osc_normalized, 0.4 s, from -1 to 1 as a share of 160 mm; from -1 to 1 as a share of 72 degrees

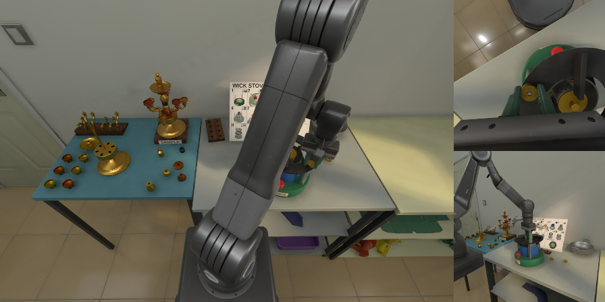R 388 -315 971, 0 0 -100, 40 92 0, 27. Base. Head 0 48. Camera -90 -1 1575, 67 0 -74, 0 -100 0

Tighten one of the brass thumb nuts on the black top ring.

[0.000, 0.000, 0.000, 0.000, 0.000, -0.003, 0.31, 0.000, 0.000, 0.000, 0.000, 0.000]
